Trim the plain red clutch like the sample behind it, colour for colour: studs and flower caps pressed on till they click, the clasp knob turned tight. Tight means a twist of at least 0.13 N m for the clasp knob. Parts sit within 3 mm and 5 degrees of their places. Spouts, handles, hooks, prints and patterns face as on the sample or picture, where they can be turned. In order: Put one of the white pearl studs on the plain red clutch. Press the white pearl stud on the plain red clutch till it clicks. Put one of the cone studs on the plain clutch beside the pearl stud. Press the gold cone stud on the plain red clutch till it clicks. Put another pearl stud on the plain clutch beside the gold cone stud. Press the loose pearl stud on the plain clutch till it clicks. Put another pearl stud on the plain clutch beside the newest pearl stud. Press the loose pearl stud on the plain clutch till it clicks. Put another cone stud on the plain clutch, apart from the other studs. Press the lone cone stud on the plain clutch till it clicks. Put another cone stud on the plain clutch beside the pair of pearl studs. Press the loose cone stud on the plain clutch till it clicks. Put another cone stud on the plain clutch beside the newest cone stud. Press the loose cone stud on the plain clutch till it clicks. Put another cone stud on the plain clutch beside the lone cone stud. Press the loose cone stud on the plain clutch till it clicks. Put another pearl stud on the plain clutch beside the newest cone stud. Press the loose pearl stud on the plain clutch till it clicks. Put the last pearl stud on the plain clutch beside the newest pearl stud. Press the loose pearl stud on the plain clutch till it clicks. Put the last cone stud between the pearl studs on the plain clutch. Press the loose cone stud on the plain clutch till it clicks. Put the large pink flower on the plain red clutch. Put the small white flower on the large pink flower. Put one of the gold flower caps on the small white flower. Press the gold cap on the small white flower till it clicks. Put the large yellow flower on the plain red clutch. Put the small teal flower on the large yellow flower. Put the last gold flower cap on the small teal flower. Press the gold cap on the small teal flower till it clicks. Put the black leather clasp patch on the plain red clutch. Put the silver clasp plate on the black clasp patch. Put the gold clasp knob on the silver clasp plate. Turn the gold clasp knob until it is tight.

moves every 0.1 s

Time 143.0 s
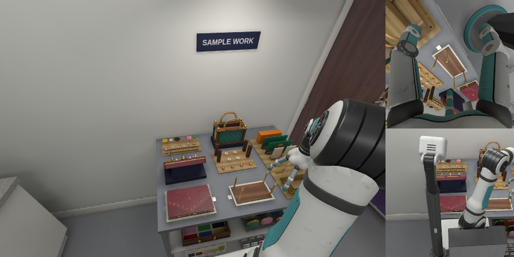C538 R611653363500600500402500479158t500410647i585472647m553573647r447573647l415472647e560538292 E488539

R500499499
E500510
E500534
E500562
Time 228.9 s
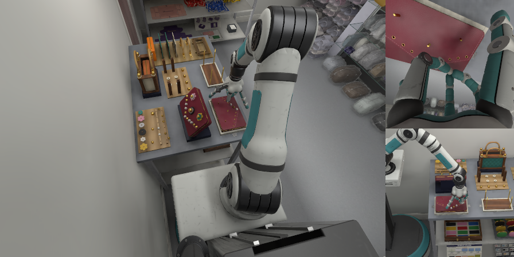C560 R553684406500600500536500593009t500488632i602467638m507510633r493510633l395466636e547550333 E488560

R500507499
R500503499
hold
hold
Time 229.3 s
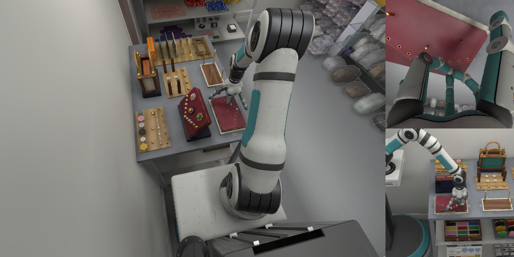C560 R553686406500600500536500593009t500488632i601467638m507510633r493510632l395466636e547551334 E488560

hold
hold
hold
R500500498
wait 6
R500504499
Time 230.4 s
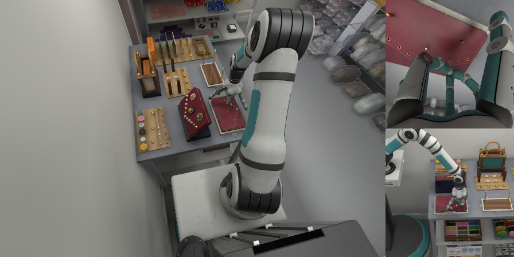C560 R553686406500600500536500593009t500488632i601467638m507510633r493510632l395466636e547551334 E488560

R500509499
R500511499
R500510500
R501507499
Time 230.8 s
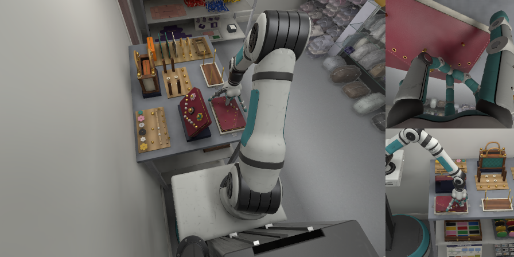C560 R552690406500600500536500593009t500488632i601467638m507510633r493510632l395466636e547553336 E488560

R501504499
hold
hold
hold
R500500499
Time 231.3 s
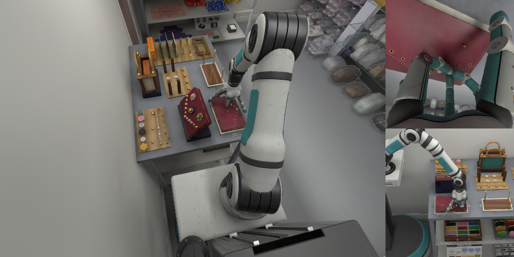C560 R553692406500600500536500593009t500488632i601467638m507510633r493510632l395466636e547554337 E488560

R500501499
R500502499
R500502500
hold
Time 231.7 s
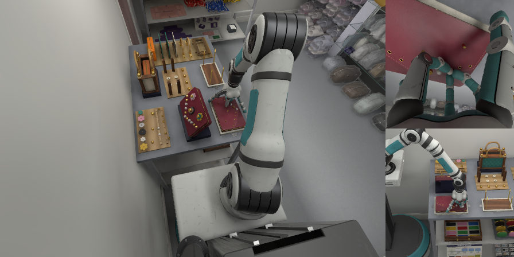C560 R552693406500600500536500593009t500488632i601467638m507510633r493510632l395466636e547554338 E488560

hold
hold
R501500498
R501501498t500501499m499499499r500499499l499500499
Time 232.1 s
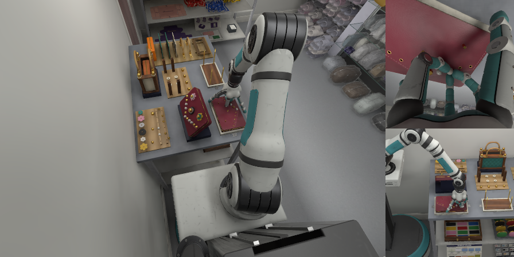C560 R553693406500600500536500593009t500488632i601467638m507510633r493510632l395466636e547554338 E488560

R501501499r500499500l499500500
R500501499t500499500m500501500r500501500
R500500499r500501500l499500499
Rt500499500m501501500r500501500
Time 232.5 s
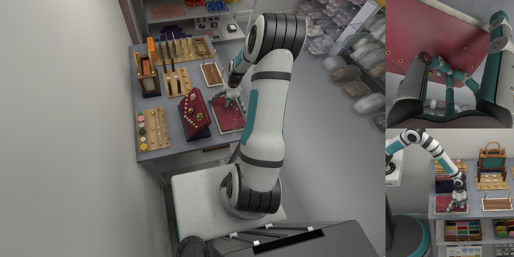C560 R553694406500600500536500593011t500487632i601467638m508511633r492511633l395466636e547555338 E488560

Rt500498500m501501500r499501500l501500501
Rt500497500m502503500r498503500
Rt500496500i501500500m502503500l500499500
Ri506498496l496499497
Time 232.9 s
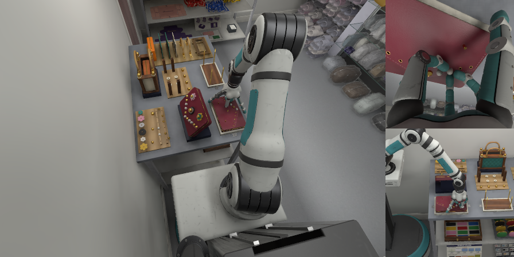C560 R553694406500600500536500593017t500483632i603466638m510513633r491513633l395465636e547555338 E488560

Ri508498494r499501500l494498495
hold
Ri504499496l496499496
Ri504499496l497499497
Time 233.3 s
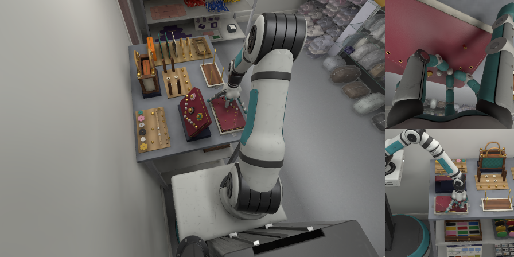C560 R553694406500600500536500593019t500482632i609465633m510514633r490514633l390464631e547555338 E488560

hold
Ri502499498
hold
R500496499
R500493499
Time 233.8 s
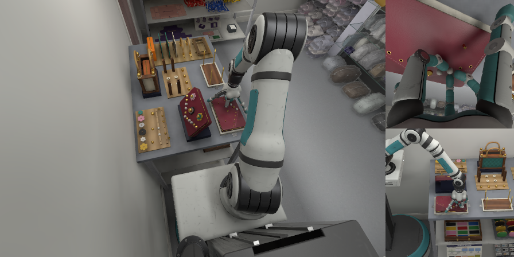C560 R552693406500600500536500593019t500482632i608465634m510514633r490514633l388464630e547554338 E488560

R501491499i504499496
R501491499
hold
hold
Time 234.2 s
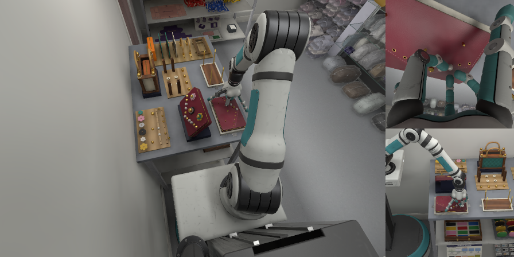C560 R553690406500600500536500593019t500482632i608465634m510514633r490514633l388464630e547553336 E488560

hold
R500499500t500503500i505498495m498497500r502497500
Rt500505500m497496500r503496500
Rm497496500r503496500
Rt500505500m497495500r503496500
